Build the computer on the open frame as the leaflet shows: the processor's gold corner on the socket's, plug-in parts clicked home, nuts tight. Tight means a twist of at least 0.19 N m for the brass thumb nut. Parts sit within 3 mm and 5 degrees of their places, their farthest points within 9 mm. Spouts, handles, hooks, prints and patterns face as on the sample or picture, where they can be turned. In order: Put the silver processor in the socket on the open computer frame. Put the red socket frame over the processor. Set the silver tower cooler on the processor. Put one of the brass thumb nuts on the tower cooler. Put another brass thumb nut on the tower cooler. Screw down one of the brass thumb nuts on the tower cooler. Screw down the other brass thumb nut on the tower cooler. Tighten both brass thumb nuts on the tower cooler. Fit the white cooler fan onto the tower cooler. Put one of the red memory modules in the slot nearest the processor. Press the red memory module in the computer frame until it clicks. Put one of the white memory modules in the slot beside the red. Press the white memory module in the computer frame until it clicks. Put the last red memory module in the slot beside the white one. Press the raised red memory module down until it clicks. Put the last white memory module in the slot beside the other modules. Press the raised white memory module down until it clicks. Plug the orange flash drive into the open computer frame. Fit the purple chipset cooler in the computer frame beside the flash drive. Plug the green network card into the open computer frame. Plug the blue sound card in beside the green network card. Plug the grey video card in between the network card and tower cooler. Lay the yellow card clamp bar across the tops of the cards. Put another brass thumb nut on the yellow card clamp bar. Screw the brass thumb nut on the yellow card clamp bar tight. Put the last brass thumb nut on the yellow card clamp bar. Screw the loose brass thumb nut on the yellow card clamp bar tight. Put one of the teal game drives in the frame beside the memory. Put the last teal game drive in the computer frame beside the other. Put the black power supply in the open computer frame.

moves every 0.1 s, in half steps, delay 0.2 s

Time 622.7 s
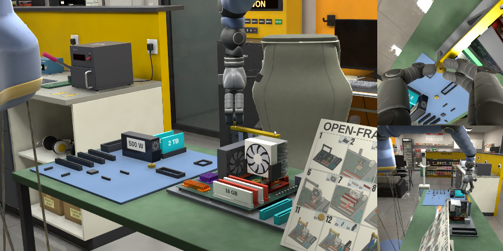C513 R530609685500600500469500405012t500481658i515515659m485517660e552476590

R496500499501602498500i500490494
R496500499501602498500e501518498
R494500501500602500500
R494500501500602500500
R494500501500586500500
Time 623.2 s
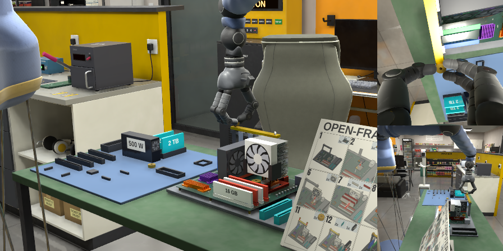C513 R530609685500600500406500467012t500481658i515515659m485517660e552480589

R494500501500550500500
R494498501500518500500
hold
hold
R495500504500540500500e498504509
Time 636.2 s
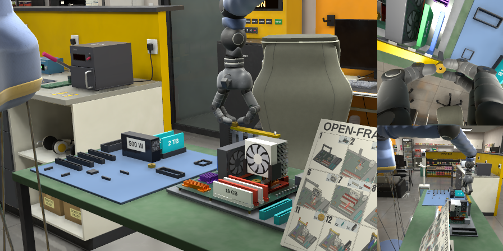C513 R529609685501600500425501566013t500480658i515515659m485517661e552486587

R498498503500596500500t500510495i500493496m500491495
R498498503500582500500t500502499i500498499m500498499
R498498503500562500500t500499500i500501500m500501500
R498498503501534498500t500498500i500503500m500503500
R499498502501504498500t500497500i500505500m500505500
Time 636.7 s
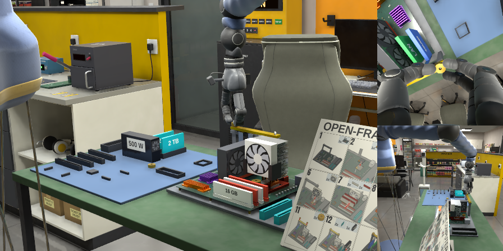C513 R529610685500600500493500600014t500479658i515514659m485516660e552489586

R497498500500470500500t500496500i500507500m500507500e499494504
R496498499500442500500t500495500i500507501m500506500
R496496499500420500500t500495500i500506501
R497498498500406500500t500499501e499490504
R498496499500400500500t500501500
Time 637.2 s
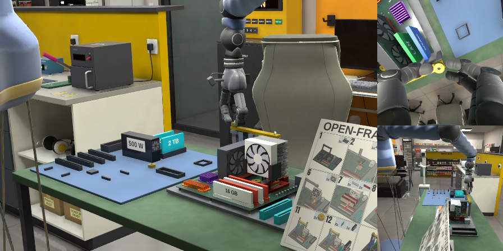C513 R529610685500600500462500593028t500473658i515523660m485524660e552488587

R498496499500400500500t500502500
R497498498500402500500e498488509
R497496498500400500500
R498494499500398500500
R497496498500398500500e498490509
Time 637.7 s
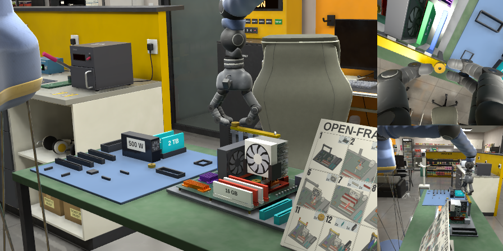C513 R529610685500600500404500527028t500474658i515524660m485525661e552484588

R498496499500400500500
R497496500500400500500
R497498498500400500500e499486512
R497496498500400500500
R496496499500400500500
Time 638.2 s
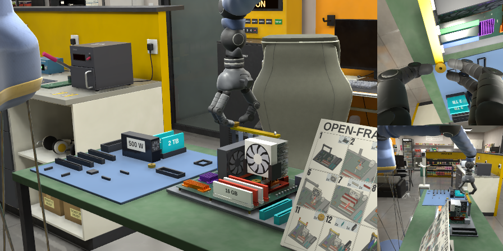C513 R529610685500600500420500441028t500474658i515524660m485525661e552480590

R496498499500398500500e498488509
R497496500500398500500
R498496499500400500500
R497496498500402500500e498486506
R497496498500402500500
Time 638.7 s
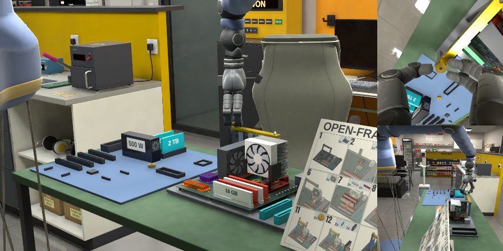C513 R529610685500600500489500401028t500474658i515524660m485525661e551476591

R498496496500400500500e497484508
R498496499500400500500
R498496499500400500500t500508500i500495500m500494499e495482514
R497496498500400500500t500510500
R496496499500404500500t500504500i500495500
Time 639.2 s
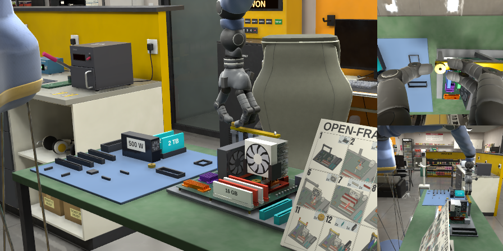C513 R529610685501600500572500430028t500474659i515524660m485525661e551472593

R497498498499416502500t500496500i500495500m500495500e496486509
R500498497499438502500i500495500m500495500
R500496497500468500500t500500499i500499500m500499500
R498494499501498498500t500512494i500494496m500494496
R497496498500530500500t500518490i500489493m500489493
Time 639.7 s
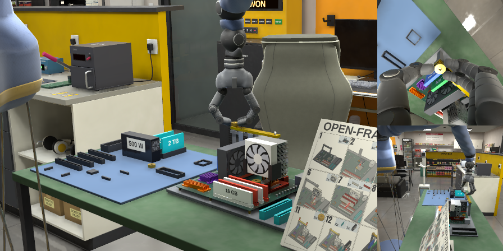C513 R529610685500600500600500496018t500476659i515516660m485516660e550467595

R498498499500558500500t500514493i500491495m500492495
R498498499500580500500t500515493i500489495m500489495
R498498499501590498500t500515492e504520495
R498498499500564500500t500515492m500488494
R498498499500528500500t500516491i500488494
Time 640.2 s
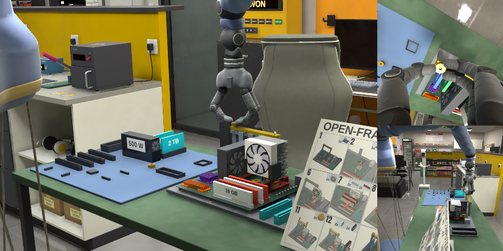C513 R529610685500600500584500446013t500480658i515515659m485516659e550470593

Rm500487493
Ri500487493
R498500499500504500500t500517490
R498500499500536500500m500486493
R498498499500574500500
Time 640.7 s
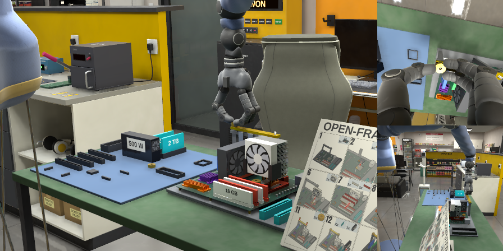C513 R529610685500600500577500436013t500480658i515515659m485516660e551471593

R498500499500596500500e501520496
R498500499501600498500
R496498499500600497500t500516491m500487493
R496500499500600500500i500488493
R496500499500600500500t500515491m500488493e501520498
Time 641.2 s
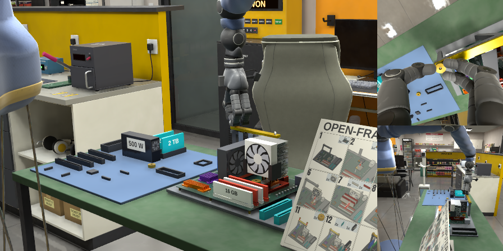C513 R529610685501600500508500400013t500481658i515516660m485516660e551475591

R496500499500602500500t500514491
R496500499500602500500t500514492i500489494
R496500499501600498500e502522497
R496500499501600498500i500488494
R494498501500600500500
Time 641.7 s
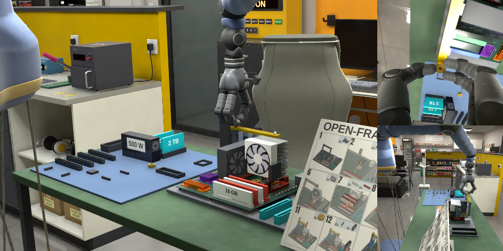C513 R530610685500600500425500433013t500481658i515516660m485516660e552480589

R494498501500600500500e500520500
R494500501500598500500
R496498502501600498500e500516500
R496498502500600500500
R496498502500600500500
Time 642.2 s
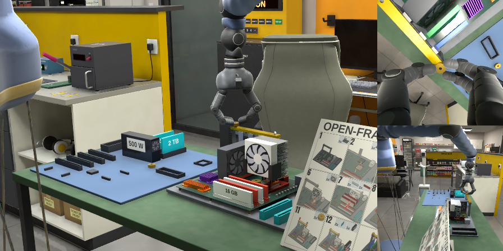C513 R530610685500600500401500517013t500481658i515516660m485516660e552484588

R496498502500600500500e500516497
R496498502501600498500
R496498502501600498500
R496498502500596500500t500510495i500492496m500492496e499514502
R498498503500582500500t500502499i500498499m500498499
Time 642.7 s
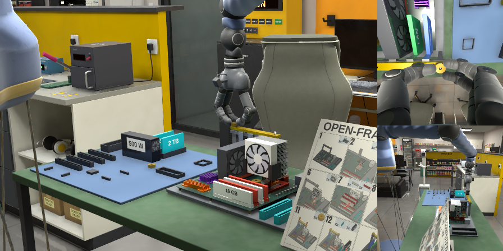C513 R529610685500600500446500584013t500480658i515515660m485516660e552487587

R498498503500562500500t500499500i500501500m500501500
R496498502500534500500t500498500i500503500m500503500
R496498502500504500500t500496500i500505500m500505500
R496498499501470498500t500495500i500507500m500507500
R496498499501442498500t500494500i500507500m500506500
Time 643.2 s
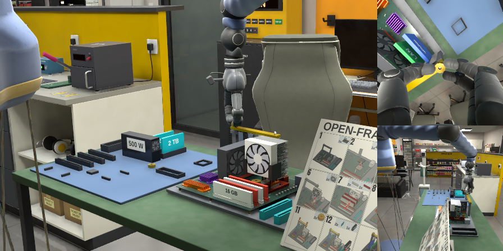C513 R529610685500600499496501600018t500477658i515518660m485518659e552489587

R497498498500418500500e499490504
R497496500500406500500t500499500
R498496499500402500500t500501500
R497498498500400500500t500502500e499486504
R498496499500398500500m500501500
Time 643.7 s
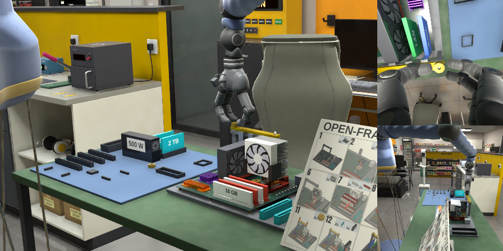C513 R529610685500600500432500573029t500473658i515524660m485524660e552487587

R498494499500400500500
R497496498500402500500e499488512
R497496498500400500500
R497496498500400500500
R497496498500400500500
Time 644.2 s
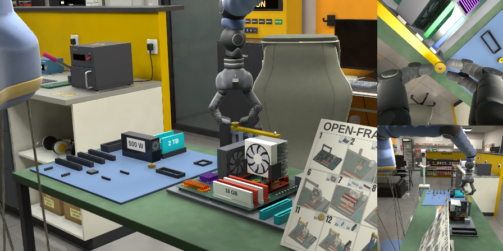C513 R529610685500600500400500500028t500474658i515525660m485525660e552483588

R496498499500398500500e497486510
R497496500500398500500
R497496500500400500500
R497498498500400500500e495486511
R497496498500400500500
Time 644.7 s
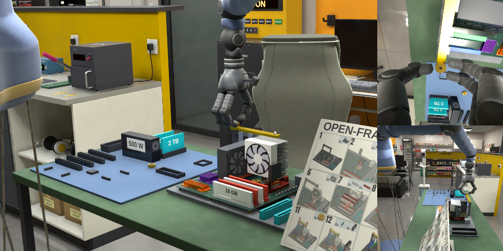C513 R529610685500600500446500416028t500474658i515525660m485525660e552479590

R497494498500402500500
R497496498500400500500
R498496499500400500500e496482512
R498498499500400500500
R497496500500400500500
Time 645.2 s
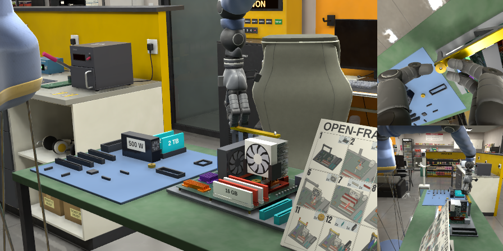C513 R529610685500600500534500406028t500474658i515525660m485525660e551474592

R497498498500400500500
R497496498500400500500e496480509
R497496498500404500500
R498494499500418500500
R498494499500438500500t500505500i500495500m500496500
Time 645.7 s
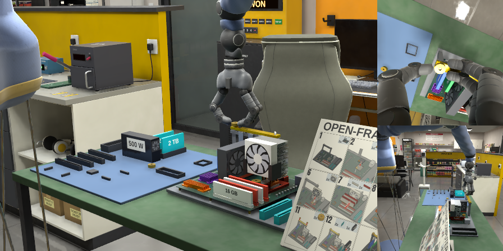C513 R529610685500600500595500468028t500474658i515525660m485525660e550469594

R497498498500466500500
Rm500496500
Rt500503500i500495500m500496500
R498496499t500498500m500496500
Rt500497500i500495500m500496500
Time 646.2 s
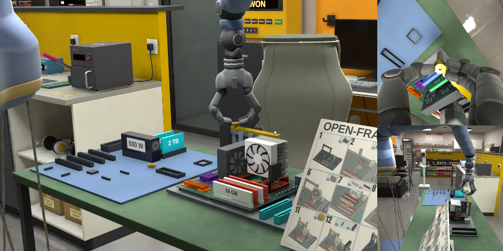C513 R529610685500600500600500497019t500478658i515520660m485521660e550467595

Ri500495500m500496500
Ri500495500m500496500
Ri500495500m500496500
Ri500500501m500496500
Rt500505499i500498499m500498499
Rt500513495i500492496m500493496
Rt500520489i500486491m500486491
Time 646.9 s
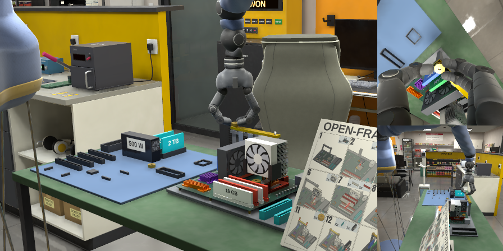C513 R530610685500600500600500496015t500476659i515513660m485514660e550467595

Rt500522486i500481488m500482489
R496498499500508500500t500519488i500483489m500483490
R496496499500530500500t500516491i500485491m500486492
R496498499500556500500t500517490i500484490m500484491e502510497
R496498499500580500500t500519488i500482488m500483489
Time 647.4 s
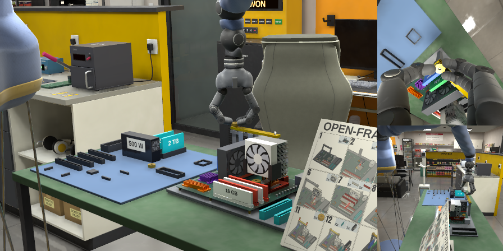C513 R529610685501600500600499494011t500480658i515513660m485514660e550467595

R496498499500596500500t500521487i500481488m500481488
R496498499500600500500
R496498499500600500500e504522495
R496498499500600500500
R494498501501602498500
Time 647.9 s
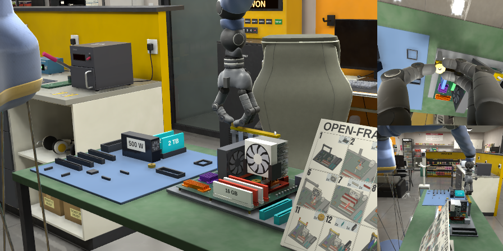C513 R529610685500600499566499425011t500480658i515513661m485515660e551472593

R494498501501602498500e504524491
R496498502502602501500
R496498502500600500500
R496498502500600500500e501516498
R496498502501600498500
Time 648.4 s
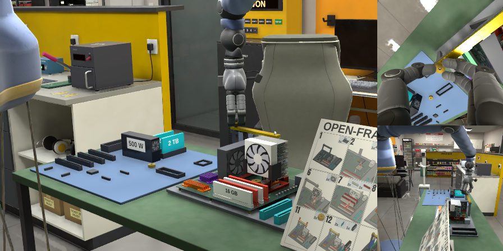C513 R529610685500600500489500401011t500480658i515513661m485515660e551476591

R496498502501600498500
R496498502501600498500
R496498502501602498500e500516500
R496498502500600500500
R498498503500600500500
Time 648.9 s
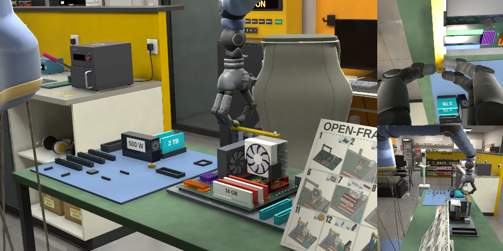C513 R529610685500600500415500447011t500480658i515513661m485515660e552481589

R498498503501600498500
R498498503501602498500e500516500
R498498503501604498500
R498496503501602498500
R499498502500602500500e500518497
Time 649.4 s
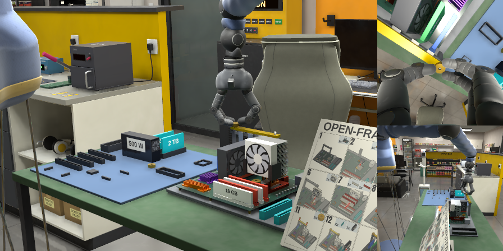C513 R529610685500600500406500535011t500480658i515513661m485515660e552485588

R499498502500602500500
R500498503500598500500
R499498504501584498500m500478486e499514502
R502498504500564500500
R502498504500536500500i500490492m500477485
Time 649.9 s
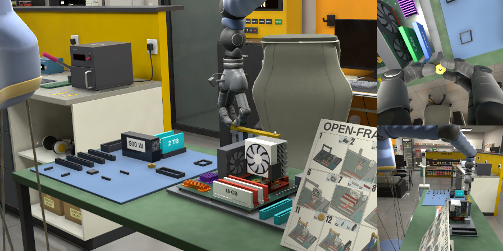C513 R529610685500600500468500595010t500480658i515509660m485517661e552489586

R502498501500514500500i500494495m500477485
hold
Ri500495497
Rt500513492i500497498m500484491
Rt500503498i500499499m500496498
Rt500499500i500501500m500501500
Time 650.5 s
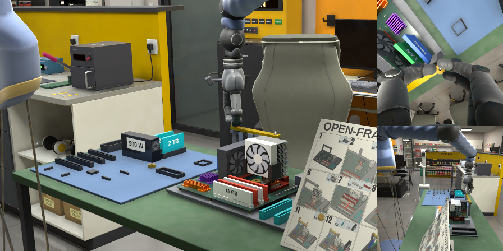C513 R529610685500600500497500600007t500480658i515503656m485517661e552489586

Rt500497500i500503500m500503500
Rt500496500i500505500m500504500
Rt500495500i500509501m500506500
R502496501t500492500i500522504m500506499
Rt500496501i500526506
Rt500500501i500526506
Ri500509503
Ri500498501
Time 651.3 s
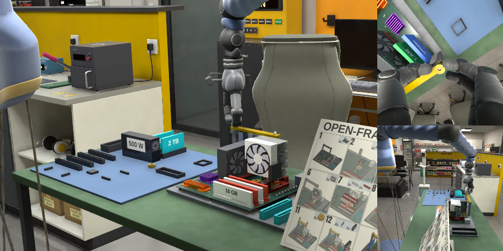C513 R529610685500600500498500600027t500472658i515520657m485524660e552489586

Ri500494500
hold
hold
R497496498504512495500i500499500
R497498498507524490500
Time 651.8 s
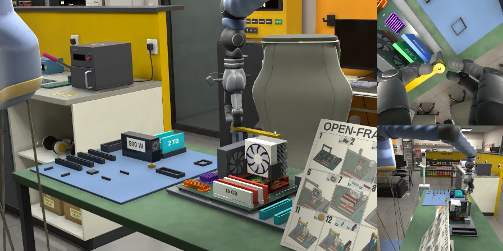C513 R529610685500600500498500600029t500474659i515525660m485525660e552489586

R497498498509528487500
R497496498509528487500
R498496499508528486500e499498504
R497496500506528485500
R497496500506528485500
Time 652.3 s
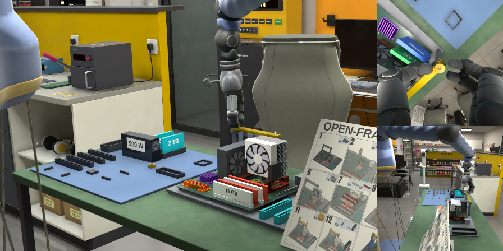C513 R530610685509599505518493598028t500474659i515525660m485525660e553490585

R496496499505526486500
R497498498504518491500
hold
hold
Rt500504500i500496500m500496500
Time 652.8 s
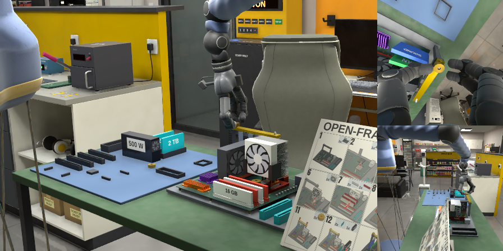C513 R530610685521598507537486592028t500474659i515525660m485525660e552490587

Rt500505500i500495500m500495500
Ri500495500m500495500
Rt500498500i500495500m500495500
R497496500i500495500m500495500
Ri500495500m500495500
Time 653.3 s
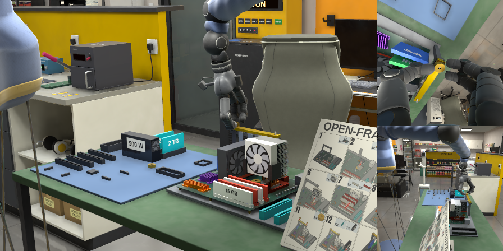C513 R530610685521598506537486592020t500477659i515520660m485520660e552490587

Ri500495500m500495500
Ri500495500m500495500
Ri500495500m500495500
Ri500501500m500495500
Rt500507498i500497498m500497498
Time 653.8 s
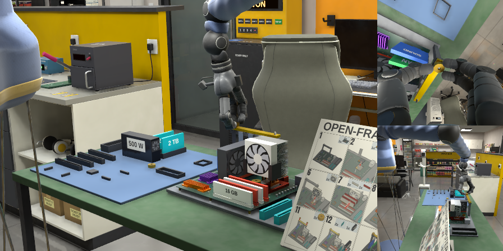C513 R530610685521598507537486592017t500474659i515514660m485513660e552490587

Rt500516493i500490494m500491494
Rt500523488i500483490m500485490
Rt500519489m500487492
R496498499498502499500t500517491i500483491m500487493
R497498498498516499500e495490521
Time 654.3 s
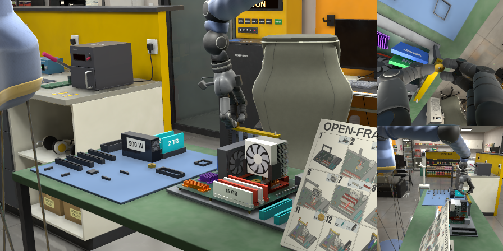C513 R530610685521597507537486592012t500478659i515514661m485510659e552490587

R498498499500530500500t500519489i500481490m500485492e492476531
R498498499499536502500t500521487i500480488m500483490e490472537
R498498499497538500500t500524485i500479487m500481489e490476537
R498498496498540499500
R498498496500540500500i500481488e489484532
